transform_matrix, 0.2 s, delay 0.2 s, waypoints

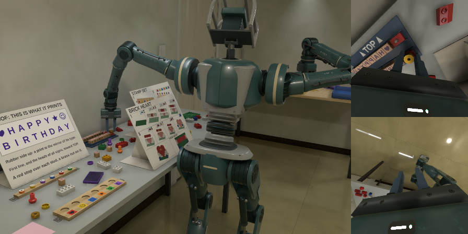R 339 -300 345, 1 1 -100, -88 -48 -1, 31. L 51 678 45, -1 1 -100, 64 -77 -1, 28. Base. Camera -1436 -425 633, 87 41 -27, 43 -90 2
right matrix: 0.481 -0.877 0.009 0.339 -0.877 -0.481 0.008 -0.300 -0.003 -0.012 -1.000 0.345; gripper: 0.031
left matrix: 0.771 0.637 -0.008 0.051 0.637 -0.771 0.011 0.678 0.000 -0.013 -1.000 0.045; gripper: 0.028
base: 0.000 0.000 0.000

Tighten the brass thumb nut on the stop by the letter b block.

right matrix: 0.481 -0.877 0.009 0.339 -0.877 -0.481 0.009 -0.301 -0.003 -0.012 -1.000 0.345
left matrix: 0.992 -0.122 -0.013 0.052 -0.122 -0.993 0.005 0.674 -0.014 -0.003 -1.000 0.044; gripper: 0.023
base: -0.001 0.000 0.000
